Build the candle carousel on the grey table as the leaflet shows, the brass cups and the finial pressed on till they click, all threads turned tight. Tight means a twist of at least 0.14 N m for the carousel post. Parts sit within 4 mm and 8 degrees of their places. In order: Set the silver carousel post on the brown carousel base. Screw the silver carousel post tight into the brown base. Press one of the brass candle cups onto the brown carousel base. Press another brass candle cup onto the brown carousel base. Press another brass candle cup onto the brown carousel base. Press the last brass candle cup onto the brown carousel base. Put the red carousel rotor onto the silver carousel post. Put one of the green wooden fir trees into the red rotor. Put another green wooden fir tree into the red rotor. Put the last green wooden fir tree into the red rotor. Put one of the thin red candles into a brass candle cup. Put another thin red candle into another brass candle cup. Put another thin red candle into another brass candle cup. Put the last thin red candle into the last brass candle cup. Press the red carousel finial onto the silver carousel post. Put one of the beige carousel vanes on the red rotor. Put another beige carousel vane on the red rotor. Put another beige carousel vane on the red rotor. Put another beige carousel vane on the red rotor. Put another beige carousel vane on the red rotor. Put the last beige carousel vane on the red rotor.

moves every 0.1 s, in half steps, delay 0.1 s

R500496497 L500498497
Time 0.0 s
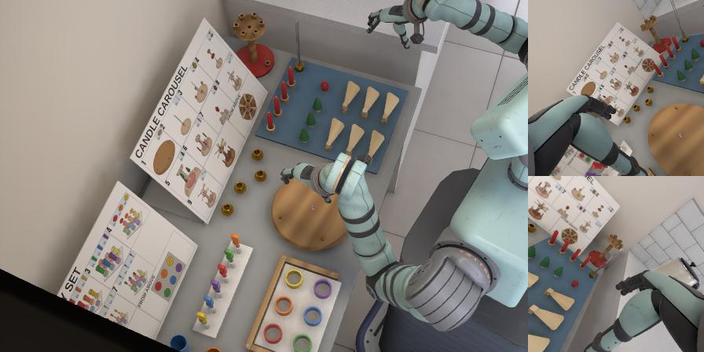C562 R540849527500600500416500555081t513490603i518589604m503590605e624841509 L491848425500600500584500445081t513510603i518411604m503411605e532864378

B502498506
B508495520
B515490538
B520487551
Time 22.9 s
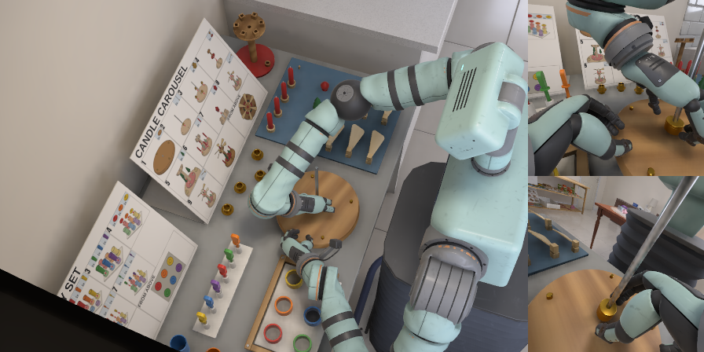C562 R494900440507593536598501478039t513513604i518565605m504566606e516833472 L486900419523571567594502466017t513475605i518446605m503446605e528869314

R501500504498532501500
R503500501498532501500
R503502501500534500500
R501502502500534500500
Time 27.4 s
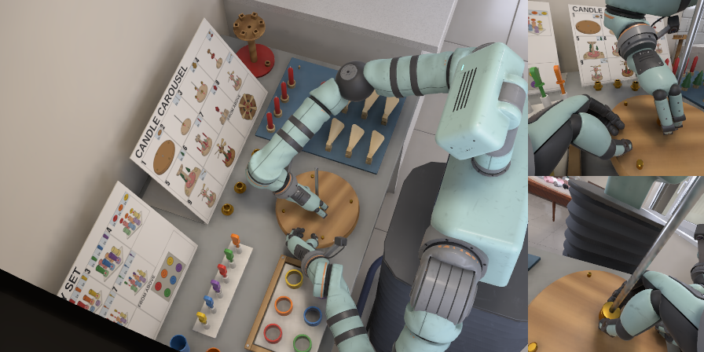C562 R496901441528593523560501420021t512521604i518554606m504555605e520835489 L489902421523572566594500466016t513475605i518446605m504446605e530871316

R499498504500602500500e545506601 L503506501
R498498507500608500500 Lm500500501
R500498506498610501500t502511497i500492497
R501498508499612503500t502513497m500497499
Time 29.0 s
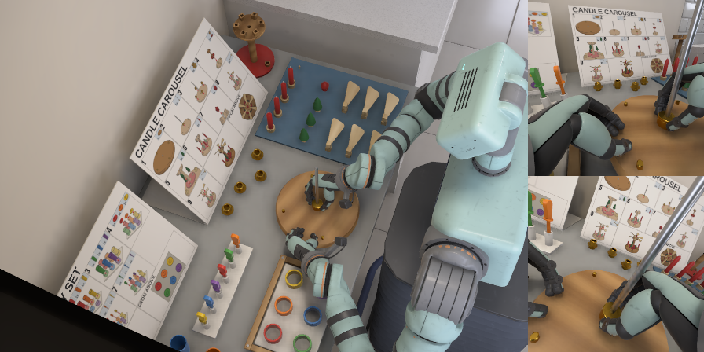C562 R495901441474593474432502573020t512522604i519554605m503555605e570880490 L489902421523572566594501466016t513475605i518446605m503447605e530871316

R504496501504538501500t500503500i500498500m500499500
R504496501503512501500t500499500i500501500m500501500
R503496501502476499500t500499500i500501500m500502500
R499498504502442499500t500498500i500502500m500502500e469464604 Lm499496502
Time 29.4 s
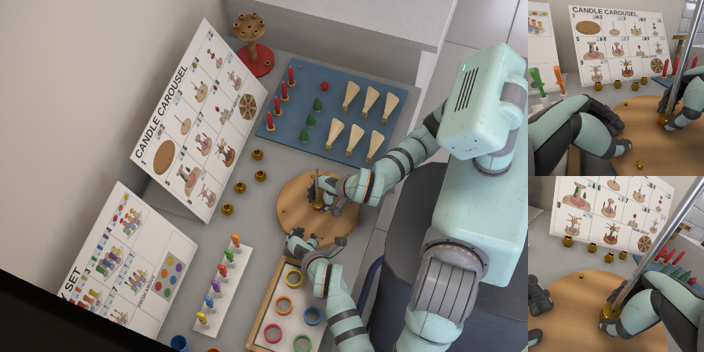C562 R496901441472593477439501579024t512520604i519556606m503557606e571881485 L489902421523572566594501466016t513475605i518446605m503447605e530871316

R498498505500414500500t500498500i500502500m500502500
R497498503500398500500t500496500i500503500m500503500e447396655
R497496503499390498500t500498500i500504500m500503500
R499496503499388496500i499503500
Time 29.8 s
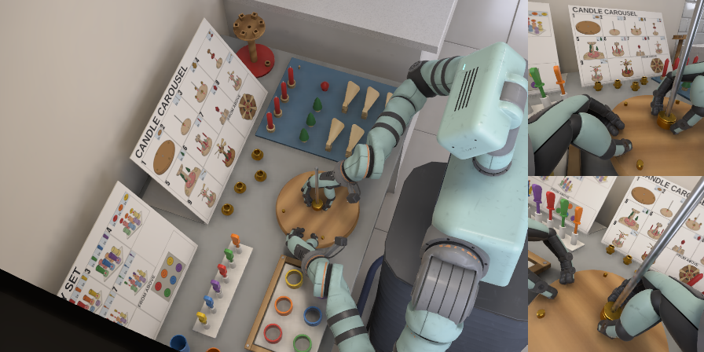C562 R496902441494594466402500519030t512517604i519559606m503560606e561862515 L489902421523572566594501466016t513475605i518446605m503447605e530871316

R498496501497388497500
R497494499497394499500
R496494501497410499500e400360506
R492494503497426499500 Lm499495503
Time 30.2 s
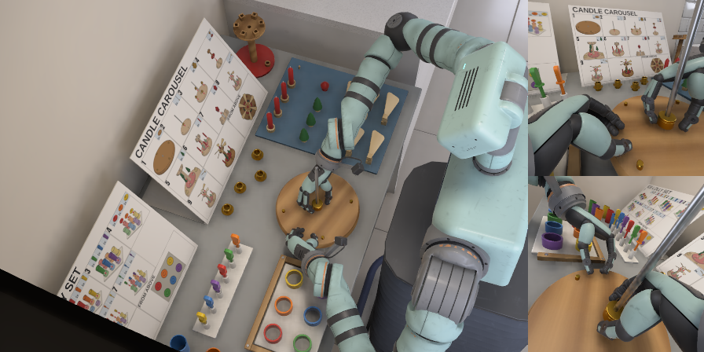C562 R497902440521593471417502445031t512517604i518561606m503561606e543834524 L489902421523572566594501466016t513475605i518446605m503447605e530871316

R489494504500434500500e449452476
R492494501502422499500e480530467
R501496496499402498500e473552448
R502494493496392499500
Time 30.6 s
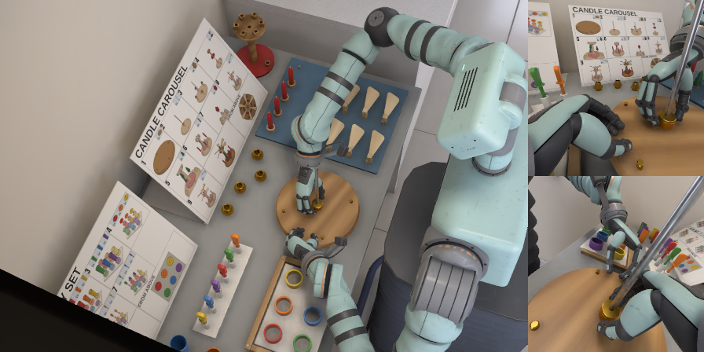C562 R496901441534594489463502407031t512517604i518561606m503561606e535833516 L489902421523572566594501466016t513475605i518446605m504447605e530871316

R502494493497390499500
R502496493500388500500
R502498495502390499500t500502500i500497500m500497500 Lm499494503
R503496497503404501500t500506500i500493500m500494500e453486398
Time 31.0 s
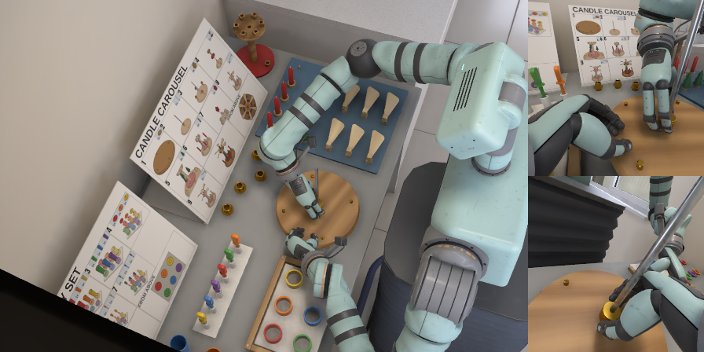C562 R496901441532594515543499410030t512517604i518560606m503561606e523836496 L489902421523572566594501466016t513475605i518446605m504447605e530871316

R504496499503422501500m500494500
R502498499504452501500t501500500i500493500m500494500
R502498499m500494500 L503506501m498494502
R501498502503496501500i500498499m500494499 Lm498494502
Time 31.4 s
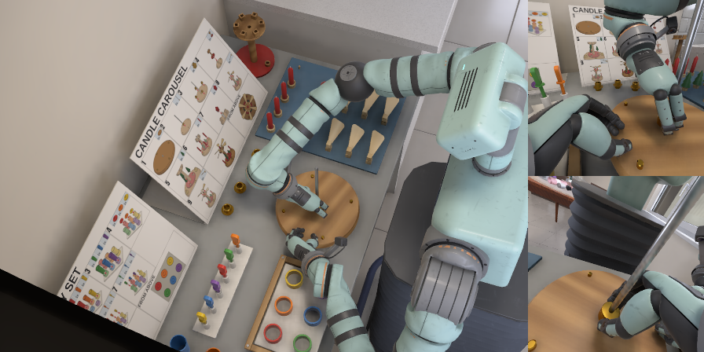C562 R496901440524593526573500432023t513518605i518554606m503554606e519834484 L489902421523572566594501466016t513475605i518446605m504446605e530871316

Rt500504499i500495499m500499499
Rt500510498i499492498m500498498
R499498504502522499500t500514497i499489497m500496498
R498500507502552499500t501515497i499488496m500494498
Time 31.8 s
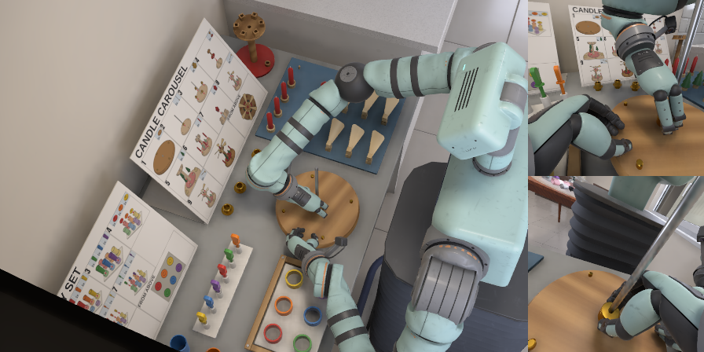C562 R496901441526593525569500428021t512520604i518553606m503553605e519834486 L489902421523572566594501466016t513475605i518446605m503446605e530871316

R497500510500580500500
R497500510500600500500e543506602
R497500510500608500500e556500609
R500500511501612502500i499488496
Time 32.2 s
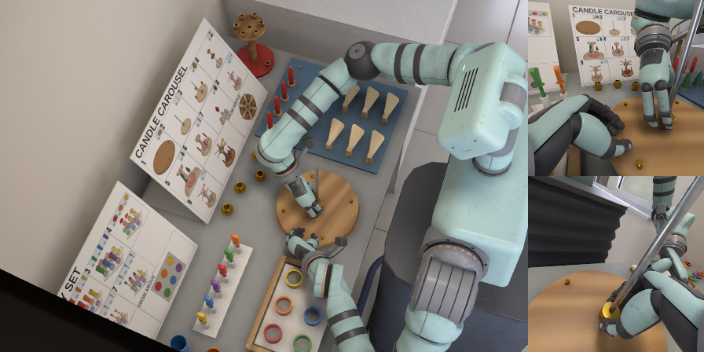C562 R496901441536593507517501402020t512521604i518553606m503553606e524835500 L489902421523572566594501466016t513475605i518446605m503446605e530871316

R500500513501612502500
R500502513501612502500 Lm499494503
R501500510500596500500e519438546
R506498506496572499500e512458528 Lm499495503
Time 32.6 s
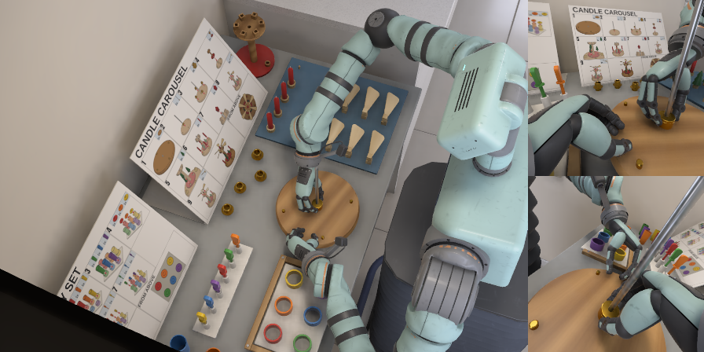C562 R495901441527594478434502425020t513521605i519554606m503553606e536827521 L489902421523572566594501466017t513475605i518446605m503446605e530871316

R508500504496560499500e544530527
R509500501498564501500e580600522
R509500501500584500500e601638502
R508500504501604502500
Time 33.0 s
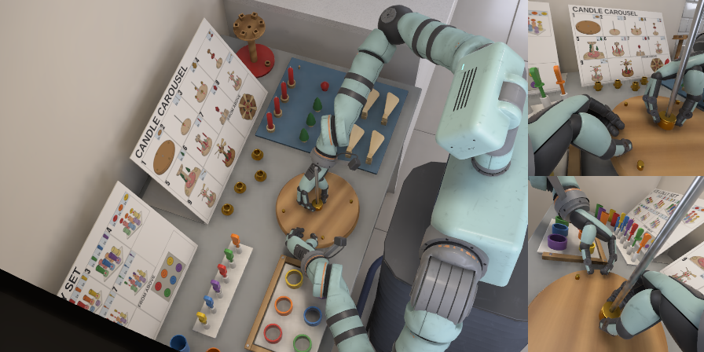C562 R495901441513593466405502468020t511522604i518554606m503554606e551843525 L489902421523572566594501466016t513475605i518446605m503448605e530871315

R507500502501612502500t504512497m501493497 Lm499493503
R506500500501614502500
R506498500501614504500
R506498498501610504500e550608344
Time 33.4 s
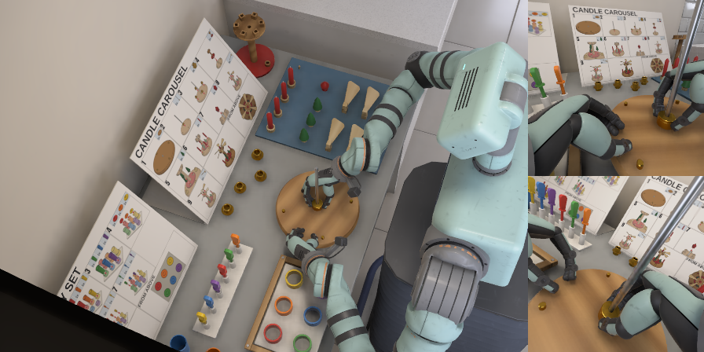C562 R495901442484593468412501548020t513520605i518553606m503553605e565871506 L489902421523572566594501466016t513475605i518446605m503446605e530871316

R506498498501592502500
R503496497503566501500t501510498i499492498m500497499 Lm499493502
R501496497503540501500t500503500i500498500m500499500
R502498499501514502500t501500500i500501500m500501500e501504478
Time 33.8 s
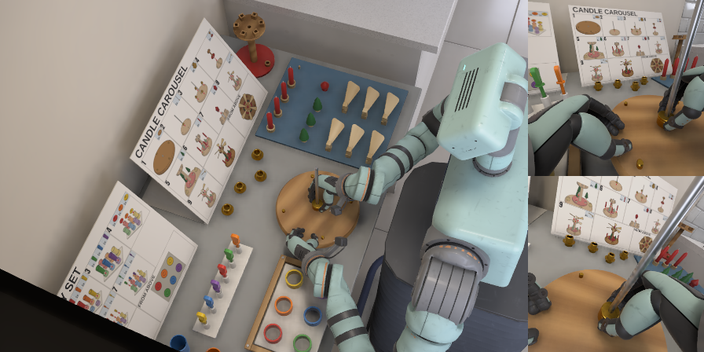C562 R496901442470593480447501585021t512520605i518554606m503553606e572883480 L489902421523572566594501466016t513475605i518446605m504446605e530871316

R501498502500476500500t501499500i500501500m500501500 Lm499494503
R497498503500442500500t501498500i500502500m500502500
R495498504500414500500t500497500i500502500m500502500e454428650
R497498503500396500500t500495499i500506499m500506499
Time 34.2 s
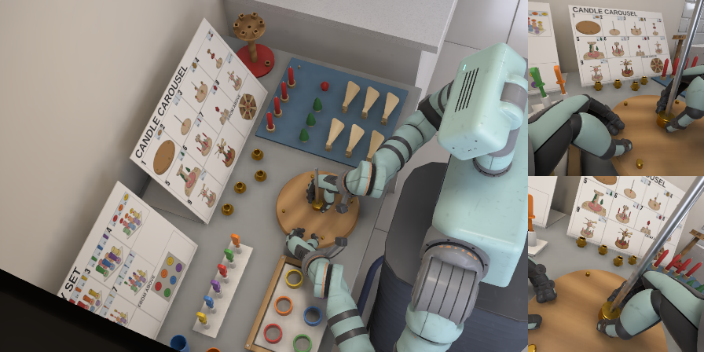C562 R495902441479594471419500559026t513518605i518556606m503556606e566875500 L489902421523572566594501466016t513475605i518446605m504446605e530871316

R497498503497390499500t500498500m500506499e446376640
R496496501497388497500t500501500m500504500
R496494501497388497500
R496494501497392499500i499500500m500502501 Lm498494503
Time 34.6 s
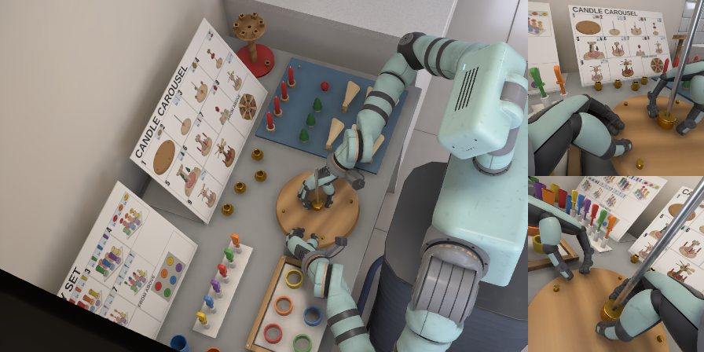C562 R496902441509594467402502479032t513517605i518562605m503560605e553848523 L489902421523572566594501466016t513475605i518446605m504446605e530871316

R494494502496414499500e410366509
R494494500496432499500
R492494503500442500500
R492496501502438499500e476504475
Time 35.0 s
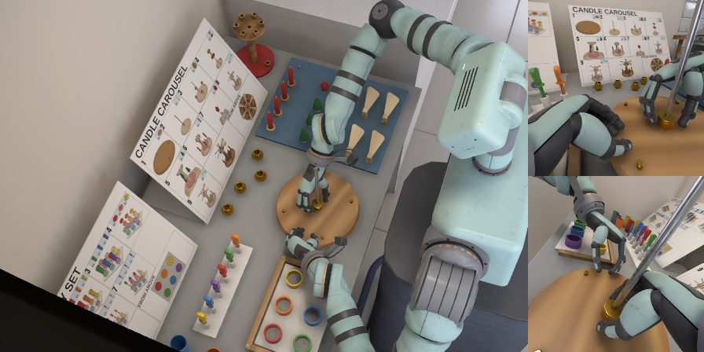C562 R496902442525594475428501430032t513517605i517561606m503562605e536824522 L489902421523572566594501466016t513475605i518446605m503447605e530871316

R497496497499414498500e489560464
R502494493497394499500
R501496491497388499500
R501496491499388498500m500499500 Lm499494503
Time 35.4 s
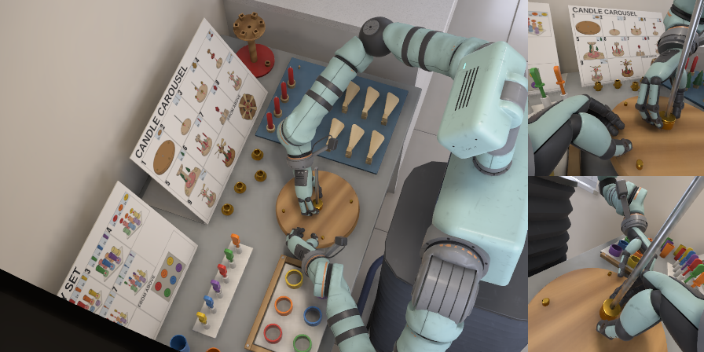C562 R495902442536593498493501400032t513517605i517561606m503562605e530834510 L489902421523572566594501466016t513475605i518446605m503447605e530871316

R504496492500390500500 Lm499493503
R504496494502396499500t499505500i500495500m500495500e446490392
R503498497503412501500i500494500m500495500 Lm499493503
R502498499503436501500t500505500i500494500m500495500
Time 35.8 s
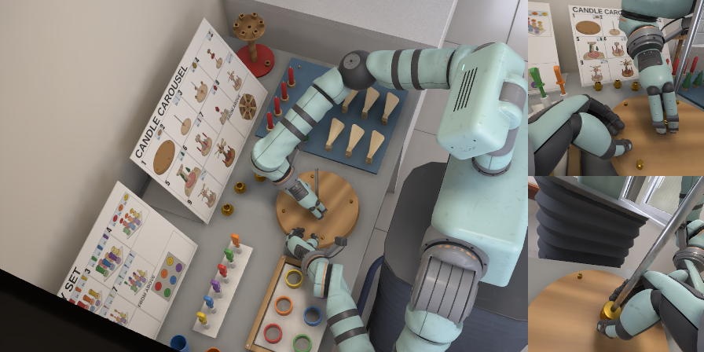C562 R496901441528594522564499423025t513520605i517558606m503558605e519834489 L489902421523572566594501466016t513475605i518446605m503446605e530871316

R502496499503466501500t500505500i500494500m500495500
Rt500502499i500498499m500499499
Rt500507498i500495498m501498499
Rt500512496i500492497m501497498
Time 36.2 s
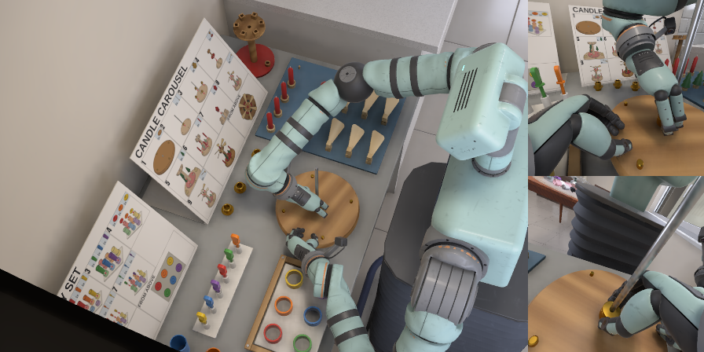C562 R496901441524594526574500433022t513522605i517556605m503556605e518834484 L489902421523572566594501466016t513475605i518446605m504446605e530871316

R501498502t501514496i500491497m500496498
hold
R501496502
R499496503m501496499
Rt500512497 Lm499493502
hold
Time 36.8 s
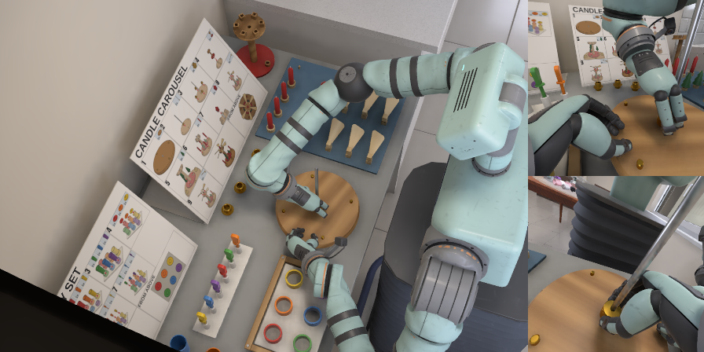C562 R495901441524593527574500433020t513524604i518556605m503557605e518834484 L489902421523572566594501466016t513475605i518446605m504446605e530871316

hold
R500496500500530500500
R500496500502562499500e525518557
R501496504499586498500
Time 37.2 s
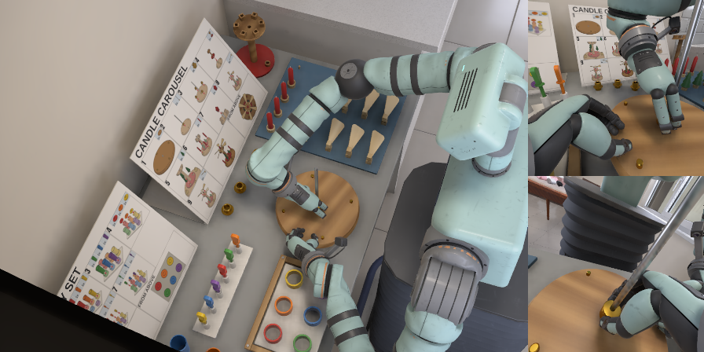C562 R496901441529593522557501418020t513523604i518555605m504556605e521835490 L489902421523572566594501466016t513475605i518446605m504446605e530871316

R499496504498602501500
R499496504500608500500
R500496506500610500500e565498600
R500498506498612501500 Lm498494504
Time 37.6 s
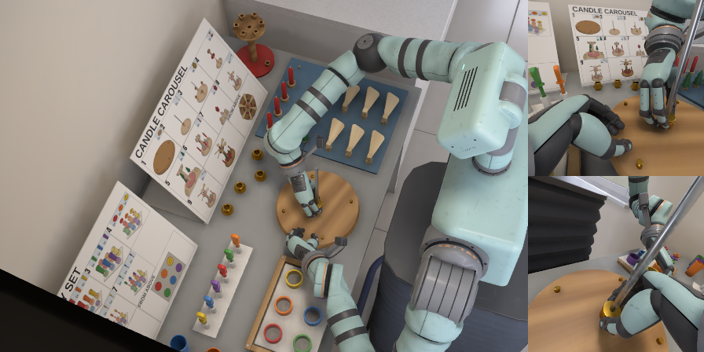C562 R496901441536593495481502402020t512523604i518555605m504556605e533837512 L489902421523572566594501466017t513475605i518446605m504446605e530871315

R500498506499610503500
R502498506498598501500t502513497
R507496502496584499500e552520532
R506498500498580501500e586592516 Lm499495502
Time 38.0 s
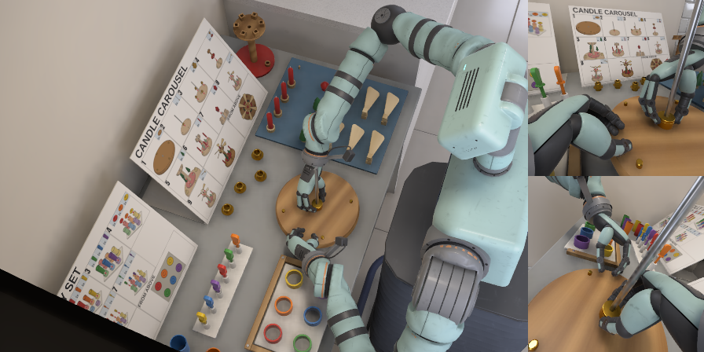C562 R496901441525593474425502434020t513523604i518555605m504556605e540832522 L489901421523572566594501466017t513475605i518446605m503446606e530871315

R506498500501594502500
R504498501501608502500
R504498501501612502500 Lm499493503
R504496501501614504500
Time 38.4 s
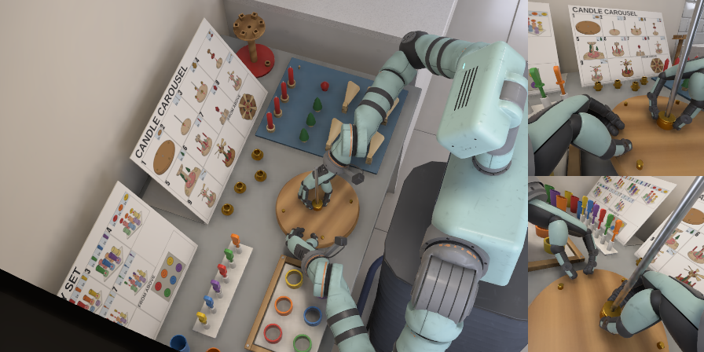C562 R496901441498593464401502511020t513523605i518556605m504556605e562862516 L489902421523572566594501466016t513475605i518446605m503446605e530871316

R504496499501614504500
R504496499503606501500
R504496499504586501500e528558358
R504496499504562501500t502509498i499495499m500498500
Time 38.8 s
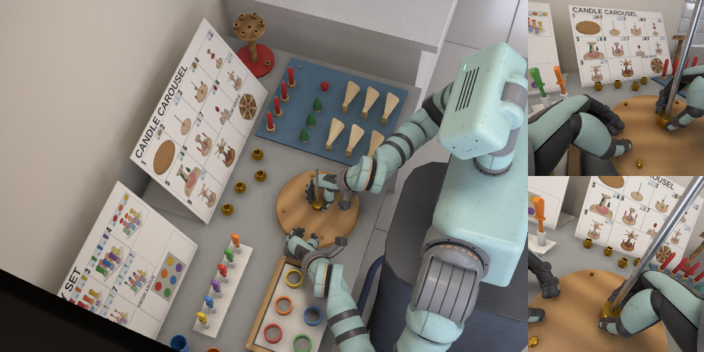C562 R496901442473593476436501577020t513522605i518555605m504555605e573881486 L489902421523572566594501466017t513475605i518446605m504446606e530871316

R502496499502536499500t500502500i500499500m500499500 Lm499495502
R503496501502508499500t500499500i500501500m500501500
R501496502501472502500t500499500i500501500m500502500e485488559
R499498503500438500500t500499500i500502500m500502500
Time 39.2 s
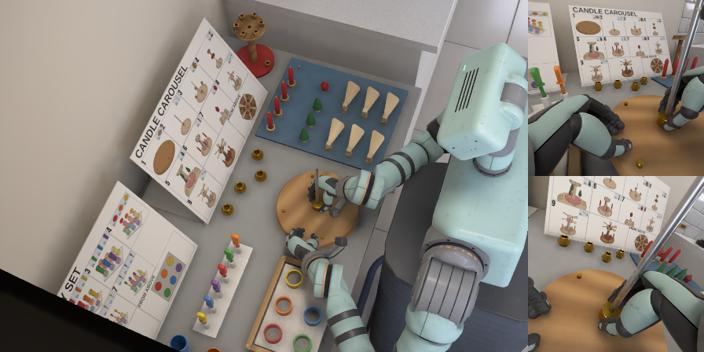C562 R496901441471593479441500581024t513520605i518557605m504557605e573882483 L489902421523572566594501466017t513475605i518446605m504446606e530871316

R497500503500410500500t500498500i500502500m500502500
R497498503499394498500t500496500i500503500m500503500e447398666
R497498503499388498500i500502500 Lm498495502
R497498503499386496500
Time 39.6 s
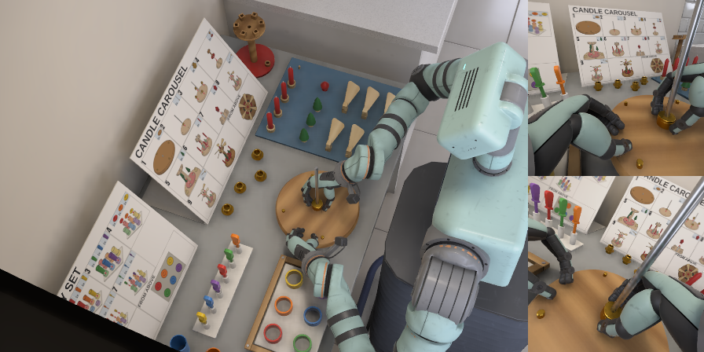C562 R495902441493594466402500520030t513517605i518559605m504560605e562864514 L489902421523572566594501466016t513475605i518446605m504446605e530871316

R498496501497386497500t500500499i500501500m500501500 Lm498495502
R498494501497392497500
R496492501496410499500e402362512
R492494503497426499500m500501500e411384487
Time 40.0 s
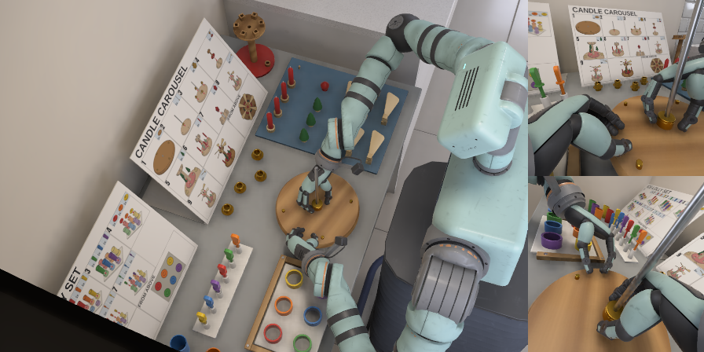C562 R496902441520593471416501445031t513517604i518560605m504561605e545836524 L489902421523572566594501466016t513475605i518446605m503446605e530871316

R491496503500430500500e449458476
R494496500500416500500e474528463 Lm499495503
R500494494499396498500
R501494491497388497500
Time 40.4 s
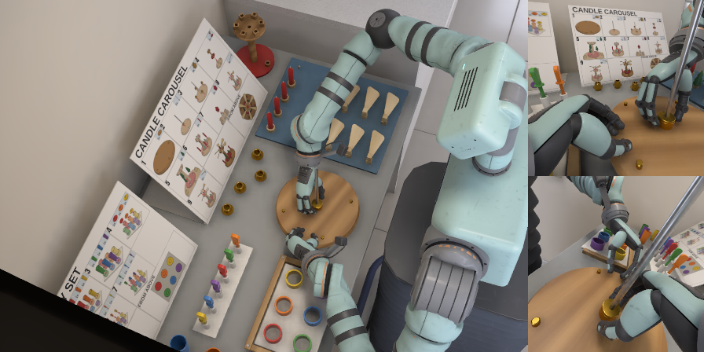C562 R495902442532594486456502410031t513517604i518560605m504561605e537832520 L489902421523572566594501466016t513475605i518446605m503446605e530871316

R501494491497388499500
R502496493500388500500i500501500
R502496495502392499500t500502500i500497500m500498500
R503496497502408499500t500505500i500495500m500496500
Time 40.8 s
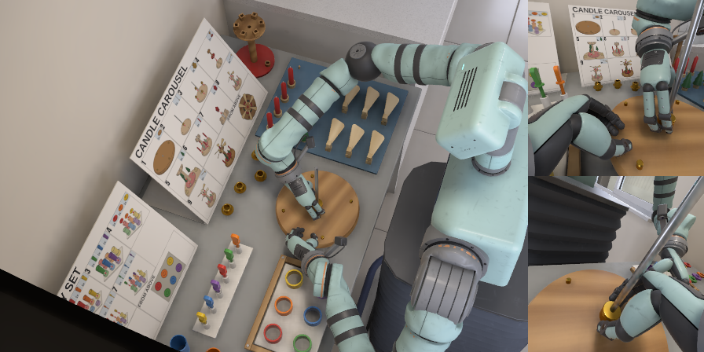C562 R496901441532593516546499411030t513517604i518560605m504561605e522836494 L489902421523572566594501466016t513475605i518446605m503446605e530871316

R503496497503426501500i500495500m500496500
R502498499503458501500t500504500i500495500m500496500 Lm499495502
R501498502503486501500t500499500i500495500m500496500
Ri500499500m500496500
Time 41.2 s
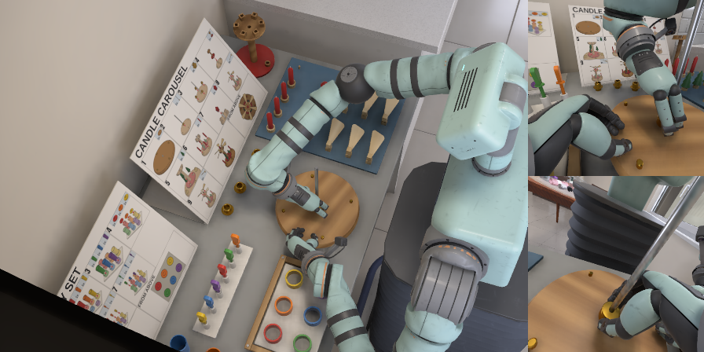C562 R496901441524594526574500432023t513520605i518555606m504556605e519835484 L489902421523572566594501466016t513475605i518446605m503446605e530871316

Rt499501500i499498499m500501500
R501498502502504499500t500506499i499495498m500499499
R501498502502528499500t500511498i499491498m500498499e504496522
R499498503502556499500t501512497i500490498m500496499 Lm499496502
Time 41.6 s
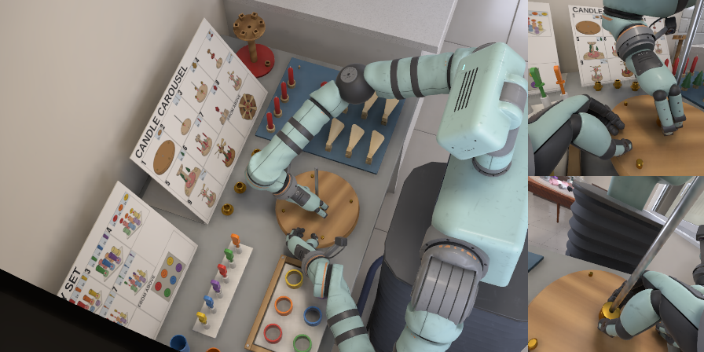C562 R496901441525593526571500429022t513520604i518555605m504555605e519835484 L489902421523572566594501466017t513475605i518446605m504446605e530871316

R498498505500582500500t501512497
R498498507500602500500t502513497i499490497m500496499
R500498506500610500500e559502611
R500498506499612503500
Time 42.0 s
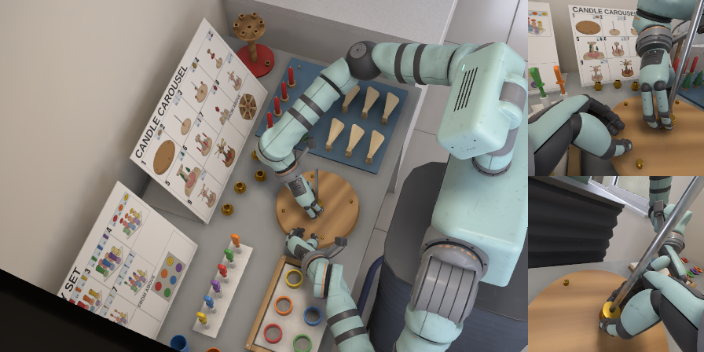C562 R496901441537593503503502400020t512521604i518554606m503555605e528836506 L489902421523572566594501466016t513475605i518446605m504446605e530871316

R501500508499612503500
R501500508501610502500e545460571
R503500508498594501500e518442545
R506498504496572499500e526484531 Lm499497502
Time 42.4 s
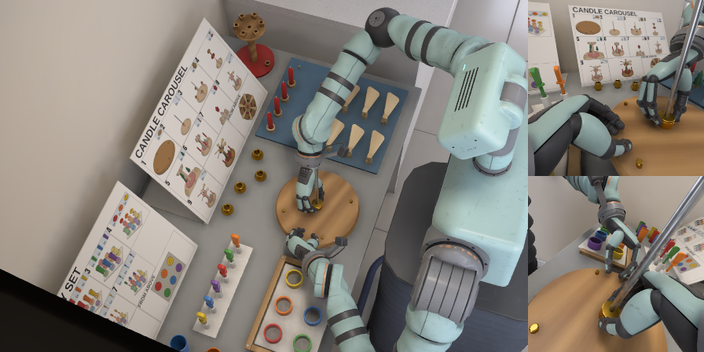C562 R495902441527594477431502428020t513522604i518554606m503555605e537828521 L489902421523572566594501466017t513475605i518446605m504445605e530871316

R508498499496564499500e560560525
R508498499498576501500e596622513
R507500502501596502500e603644484
R505500502503610501500
